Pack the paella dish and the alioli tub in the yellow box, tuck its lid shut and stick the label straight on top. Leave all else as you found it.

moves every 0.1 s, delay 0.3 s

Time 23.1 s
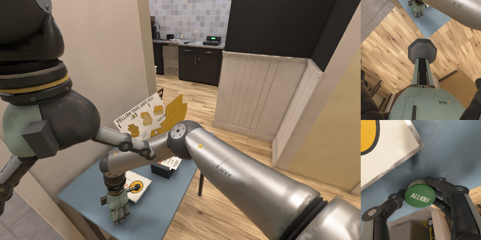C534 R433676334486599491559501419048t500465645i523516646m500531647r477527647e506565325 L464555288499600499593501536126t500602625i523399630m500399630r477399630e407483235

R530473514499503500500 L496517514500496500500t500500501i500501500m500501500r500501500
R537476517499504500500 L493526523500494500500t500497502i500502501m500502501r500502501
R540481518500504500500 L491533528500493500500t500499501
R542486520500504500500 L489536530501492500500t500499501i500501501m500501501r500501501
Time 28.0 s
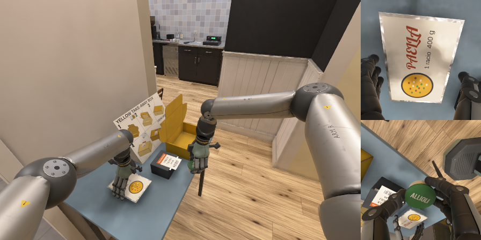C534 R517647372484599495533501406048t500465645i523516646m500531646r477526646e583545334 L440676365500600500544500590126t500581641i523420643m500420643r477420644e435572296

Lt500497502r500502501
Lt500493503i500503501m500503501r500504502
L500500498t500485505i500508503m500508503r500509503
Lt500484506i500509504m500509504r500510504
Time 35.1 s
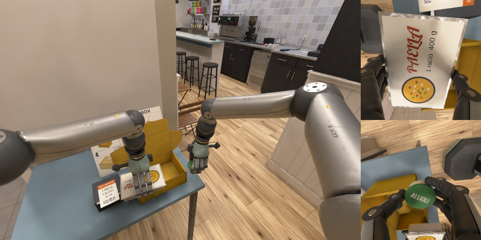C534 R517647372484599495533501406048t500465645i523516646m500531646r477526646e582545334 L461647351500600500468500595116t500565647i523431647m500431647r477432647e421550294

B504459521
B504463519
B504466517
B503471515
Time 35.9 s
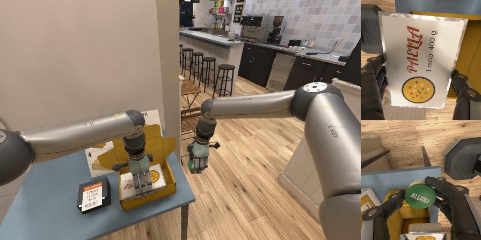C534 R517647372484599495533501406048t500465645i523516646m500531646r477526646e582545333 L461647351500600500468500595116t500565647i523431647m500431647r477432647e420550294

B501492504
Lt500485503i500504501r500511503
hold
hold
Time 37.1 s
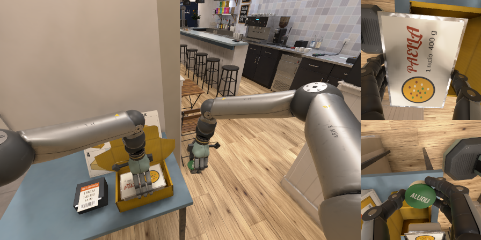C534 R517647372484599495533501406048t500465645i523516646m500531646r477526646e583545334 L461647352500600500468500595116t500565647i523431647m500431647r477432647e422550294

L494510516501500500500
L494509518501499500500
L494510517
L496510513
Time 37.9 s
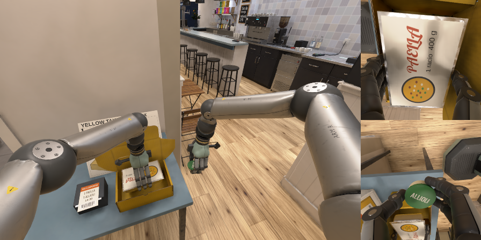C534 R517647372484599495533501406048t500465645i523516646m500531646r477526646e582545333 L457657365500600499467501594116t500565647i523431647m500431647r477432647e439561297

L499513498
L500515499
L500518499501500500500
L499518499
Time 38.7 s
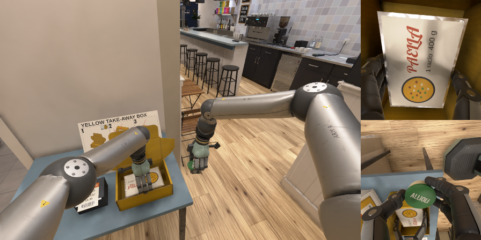C534 R517647372484599495533501406048t500465645i523516646m500531646r477526646e582545334 L457672366500600500467500594116t500565647i523431647m500431647r477432647e445572296

L499504498t500489502i500503501m500503501r500509503e503504499
L499501497t500496501i500501500m500501500r500503501e498500501
L500500495t500501500i500499500m500499500r500499500e495498501
L500500495e494498501
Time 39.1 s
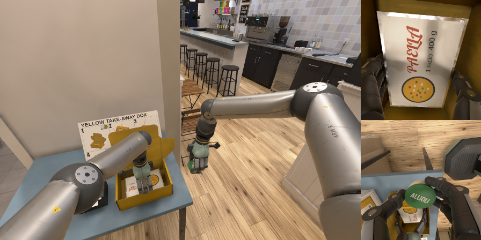C534 R517647372484599495533501406048t500465645i523516646m500531646r477526646e582545334 L457676366500600500467500594116t500565647i523431647m500431647r477432647e447575296

L501499495e494497502
Lr500501500e497499501
Lt500497501
Lt500496501i500501500m500502500r500502500
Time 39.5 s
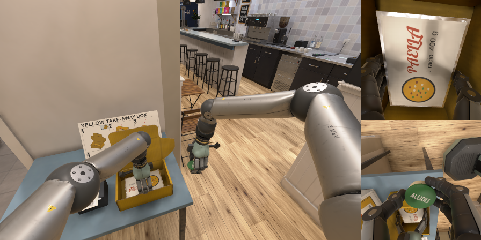C534 R517647372484599495533501406048t500465645i523516646m500531646r477526646e582545334 L458675365500600500467500594121t500568647i523429647m500429647r477430647e445573296

Lm500502501r500502501
L500499498t500495502i500502501
L500495498r500503501
L500489498t500494502
L499481498t500501499i500501500m500501500r500501500
L500473498t500499500i500503501m500503501r500503501
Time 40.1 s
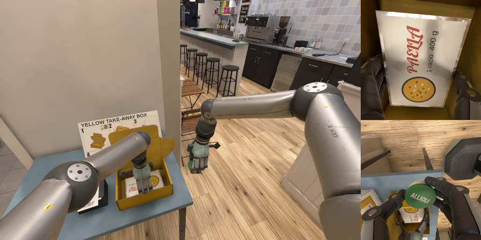C534 R517647372484599495533501406048t500465645i523516646m500531646r477526646e582545334 L458675364500600500467500594121t500568647i523429647m500429647r477430647e444573296

Rt500507499m500496500r500494498 L500468498t500494501i500505502m500505502r500505502
L500465495t500492501i500505501m500505501r500505501
L500467486t500505498i500498499m500498499r500499499
R498499498 L498471477500500498500t500504497i500500498m500500498r500501498
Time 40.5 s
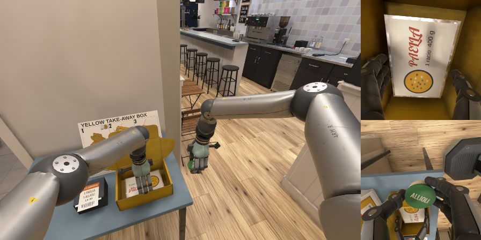C534 R517647372484599495533501406048t500465645i523516646m500531646r477526646e582545334 L458666365500600501467499594118t500567647i523431647m500431647r477432647e438564297

R493500497 L483479471502500495500t500501498i500503499m500503499r500504499e439477486
R485501495 L466486469504499492500t500494498i500508499m500508499r500508499e424483475
R472502492 L457488470505499490500t500491499i500510500m500510500r500510500
R461503489 L455487473505499490500t500491499i500511499m500511499r500510500
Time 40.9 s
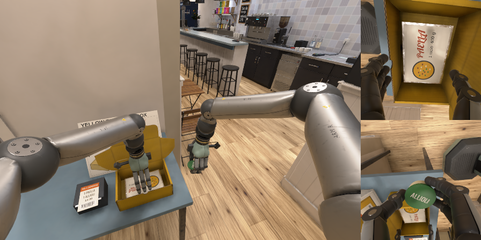C534 R517647372484599495533501406048t500465645i523516646m500531646r477526646e581545334 L457652358502600502467499594115t500566646i523434647m500434647r477435647e419553294

R454503488 L455482480506499490500t500493500i500511500m500511500r500511500
R454505487 L455482483505500490500t500494500i500511500m500511500r500511500
R453504487 L454480489505500490500t500494500i500511500m500511500r500511500
R453505486 L454478494505499491500t500493500i500511500m500511500r500511500
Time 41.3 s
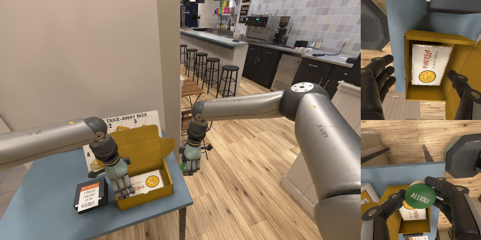C534 R504648369484599495533501406048t500465645i523516646m500531646r477526646e571547337 L439646347515598510465495594093t500557645i523446646m500446646r477447647e389549277

R453505485e458504502 L454476500505499491500t500492500i500511500m500511500r500511500
R454505485 L455476506506500491500t500491500i500511500m500511500r500511500
R456504487500500500500 L459477514506500491500t500490500i500510500m500510500r500505500
R459505487 L463477523506499491500t500490500i500505500m500505500r500505500
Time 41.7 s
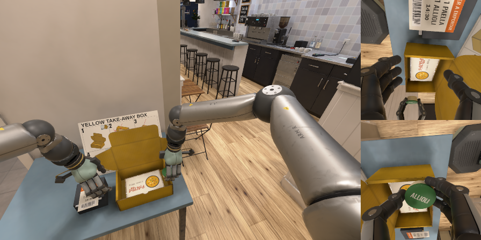C534 R483651364484599495533501406048t500465645i523516646m500531646r477526646e554549339 L419636344528594519463493593074t500551645i523459647m500459647r477460646e374548260

R470503491 L472482531506499491500t500490500i500504500m500504500r500504500
R483502495 L481487535505500492500t500490500
R493501498500500501500 L491493529504500495500t500497500i500503500m500503500
L497496519503499497500t500492498i500505499m500505499r500506499
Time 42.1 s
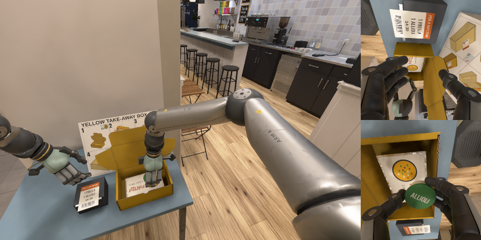C534 R464653358484599494533500406048t500465645i523516646m500531646r477526646e539552338 L402626353541587527461490592053t500540645i523469647m500469647r477468647e373548259

L500499508t500497500i500501500m500501500r500501500
Lt500497500r500501500
Li500498500m500498500r500498500
Lr500498500
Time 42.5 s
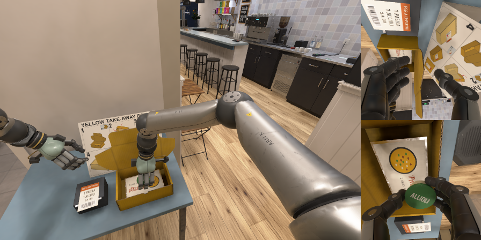C534 R460653357484598494533500406048t500465645i523516646m500531646r477526646e537552337 L398623363548582531460489591042t500532645i523473646m500473646r477473646e377549265

Li500499500m500499500
hold
hold
R502500499 L502500500
hold
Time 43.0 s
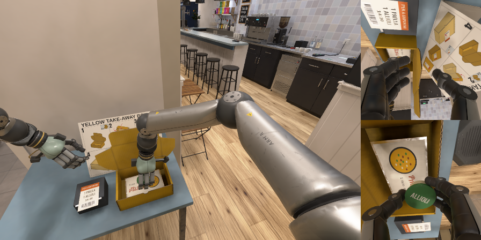C534 R461653357484598494533500406048t500465645i523516646m500531646r477526646e537552338 L398623364547582532460488591042t500531645i523471646m500471646r477471646e377549265

hold
hold
R499502503
R498506507
R496513512
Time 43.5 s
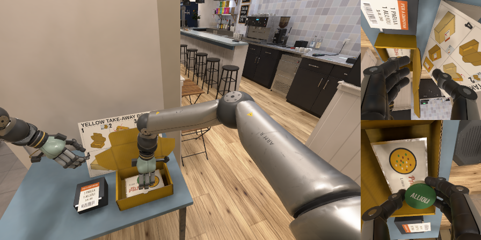C534 R461653357484598494533500406048t500465645i523516646m500531646r477526646e537552338 L398623364547582532460488591042t500531645i523471646m500471646r477471646e377549266

R496519514500499500500
R496522511
R498523505
R500521501
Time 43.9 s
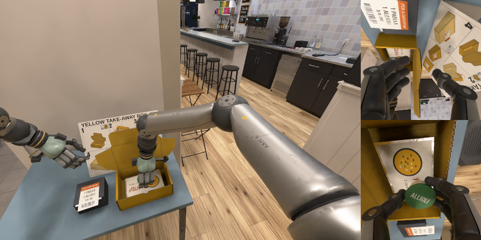C534 R459658362484599494534500406048t500465645i523516646m500531646r477526646e532556337 L398623364547582532460488591042t500531645i523471646m500471646r477471646e378549266

R501516500t500506499i500498499m500497499r500496499
R501509499t500502500i500499500m500499500r500499500
R501505499t500499500i500501500m500501500r500501500
hold
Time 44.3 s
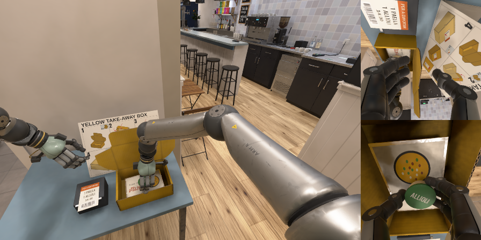C534 R459668364484599494534500406048t500465645i523516646m500531646r477526646e529562336 L398623364547582532460488591042t500531645i523471646m500471646r477471646e377549266

Rt500499500i500501500m500501500r500501500
R501500499t500499500i500502500m500501500
Rt500497500i500504500m500503500r500503500
Rt500493500i500510500m500507500r500510500
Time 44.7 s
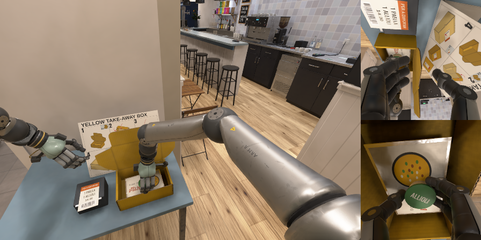C534 R459669364484599494534500406051t500463645i523517647m500532646r477528646e529563336 L398623364547582532460488591042t500531645i523471646m500471646r477471646e378549266

Rt500490500i500516500m500510500r500512500
Ri500520499m500509500r500511500
Rt500496500i500524498m500505500
R501497499t500499500i500515499m500501500
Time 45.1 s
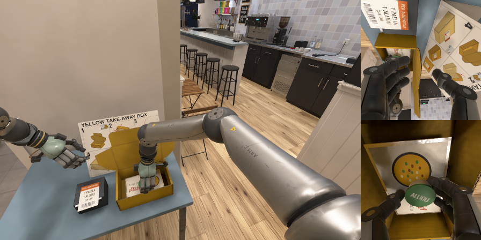C534 R459669364484599494534500406062t500458645i523526646m500538646r477535646e529563336 L398623364547582532460488591042t500531645i523471646m500471646r477471646e378549266

R501493499t500501500i500504500
R501486499t500502500i500499501
R501478499t500501500m500499500r500499500
R501472497t500504500i500496501m500495500r500496500
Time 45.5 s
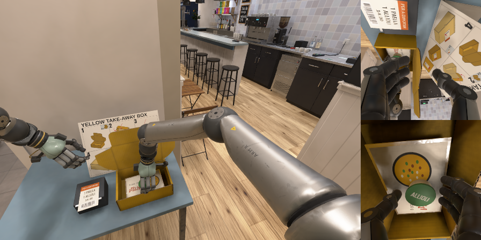C534 R459667364484599494534500406070t500454645i523544646m500542646r477541646e530562336 L398623364547582532460488591042t500531645i523471646m500471646r477471646e378549266

R503469494t500505500i500495500r500495500
R509468493t500505500i500495500m500495500r500495500e515477503
R515469494500500501500t500505500i500495500m500496500r500496500e521477503
R523469501501501502500t500505500i500495500m500496500r500497500
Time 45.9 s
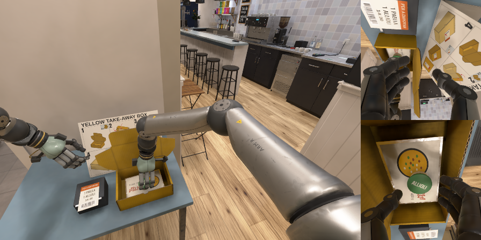C534 R459654362483598495534501406063t500458645i523540646m500538646r477538646e533555337 L398623364547582532460488591042t500531645i523471646m500471646r477471646e378549266

R529469510501501503500t500501500i500499500m500500501r500499500
R532468515501500503500t500505499i500498500m500498500r500497500
R532468515501500503500t500502500i500498500m500498500r500498500
R532468516501501503500t500505500i500495500m500496500r500496500
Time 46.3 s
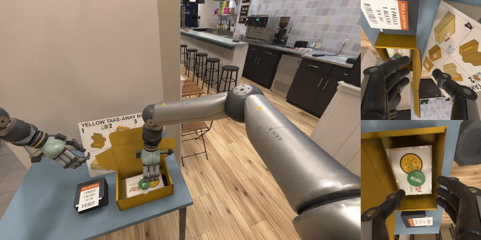C534 R470641365480598496533503406056t500462645i523536646m500536647r477535646e546546338 L398624364547582532460488591042t500531645i523471646m500471646r477471646e377549266

R532469517502501503500t500503500i500498500m500498500r500499500
R531470520502500503500t500500501m500500501
R530472523501500503500t500502500i500497500m500497500r500497500
R527475528501501503500i500499500m500499500r500499500
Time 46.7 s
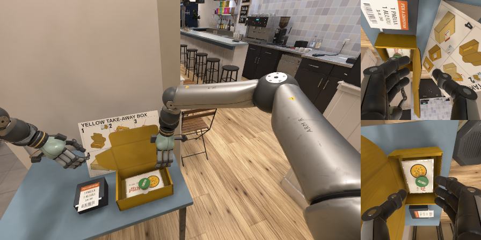C534 R482628371476597499532507405049t500466645i523533647m500533646r477532646e562539337 L398624364547582532460488591042t500531645i523471646m500471646r477471646e377549266

R524478533502501503500t500505499i500498500m500497499r500498500e508490496
R517486536502501503500t500502500i500498500m500498500e496494499
R509495538502501503500i500499500m500499500
R502502531
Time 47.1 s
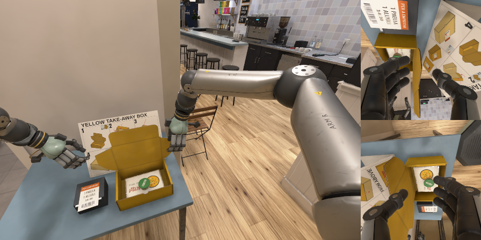C534 R494617384471596501531510405046t500467645i523532647m500531647r477531646e570534335 L398624364547582532460488591042t500531645i523471646m500471646r477471646e377549266

R499504521501500501500t500501500i500499500
R498503509t500504500i500498500m500498500r500498500
R500501502t500508498i500496499m500496499r500496499
Rt500499500i500499500m500499500r500499500 L501499498
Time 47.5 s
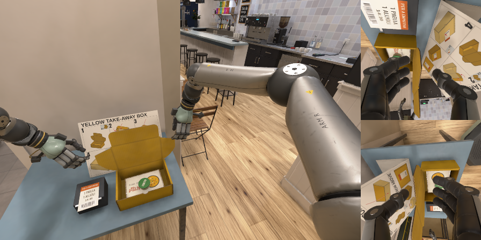C534 R496616397468595503530512405044t500468645i523530647m500530646r477530646e564535336 L398624364547582532460488591042t500531645i523471646m500471646r477471646e378549265

Rt500498500
hold
hold
hold
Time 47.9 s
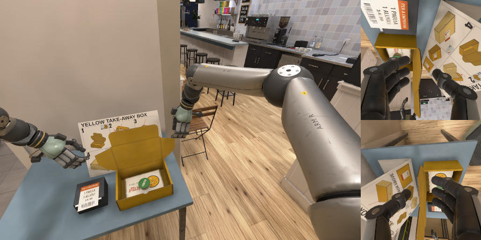C534 R495617398468595503530513405040t500471644i523529646m500528646r477529646e563536336 L398623364547582532460488591042t500531645i523471646m500471646r477471646e377549265

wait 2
L500500499501500497500t500499500
R500500499m500499500r500499500 L500501499502500494500t500498500i500501500m500501500r500501500
R498502499t500502500i500499500 L499503500504501491500t500497499
R497506500t500500501 L499505501505501487500t500493499i500504500m500504500r500503500
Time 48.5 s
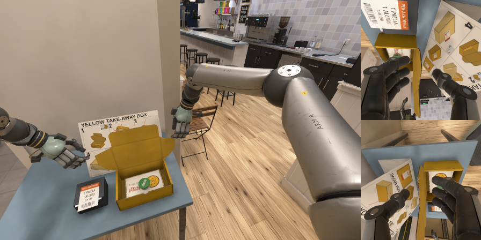C534 R495617398468595503530513405041t500470644i523529646m500529646r477529646e563536336 L398623364549581532459489591042t500531645i523471646m500471646r477471646e377550265

R496511503500501500500 L499505501506500484500t500498500i500502500m500502500
R494516504t500507498i500496499m500496499r500496499 L499505501506500483500t500496500i500502500m500502500
R494518502500501500500t500501500i500499500m500499500r500499500 L500505501506501484500t500500501
R494518501t500504500i500496500m500496500r500496500 L503507502505501486500t500498500i500503500m500503500r500503500
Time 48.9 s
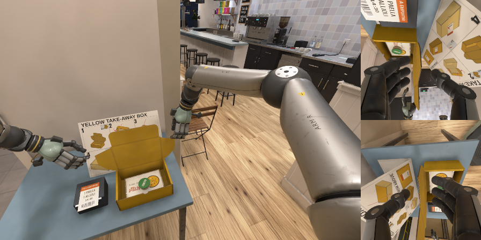C534 R494619399468595503529513405040t500470645i523528646m500528646r477528646e562537337 L398625365563569537458490590035t500526644i523474646m500474646r477473646e375557264

R495518499t500503501i500496501m500496501r500496501 L510508503503500492500t500497499i500502500m500502500r500502500
R496517497t500504500 L515509504t500490497i500505499m500505499r500505499
R496516497t500504500i500495500m500495500r500495500 L516509504t500498500i500502500m500502500r500502500
R496516497t500505500i500494500m500495500r500495500 L516511504t500498501i500504500m500504500r500504500
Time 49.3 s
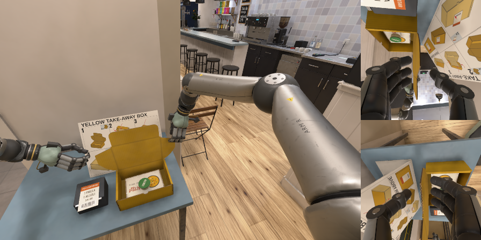C534 R491628400469595503528513405031t500475645i523524647m500524647r477524647e559542338 L401628367575552540457493590030t500524644i523476646m500476646r477476646e377566264

R496516497m500495500r500495500 L515510504t500499502i500503501m500503501r500503501
R496514498t500504500i500496500m500496500r500496500 L515509503t500497501i500504501m500504501r500504501
R497510498t500505499i500497499m500497499r500497499 L512506502t500497500i500504500m500504500r500504500
R499506498t500511496i500494498m500494498r500494498 L507504501t500496499r500502499
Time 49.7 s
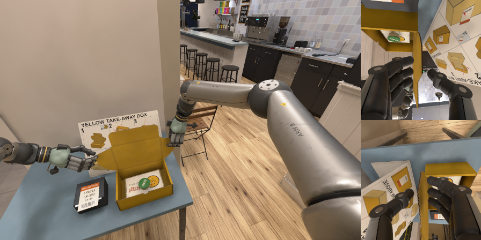C534 R489635399468595503528513405021t500479645i523518647m500518647r477518647e557546339 L408632369575552540457493590023t500521645i523480647m500480647r477480647e378569266

Rt500501500i500499500m500499500r500499500 Lt500490496i500505498m500505498r500505498
Rt500503500i500498500m500498500r500498500 Lt500499500i500501500m500501500r500501500
R500500499t500497502i500501501m500501501r500501501 L500500499t500496499i500503499m500503499r500502500
Rt500501502i500497501m500497501r500497501 Lt500491497i500506499m500506499r500505499
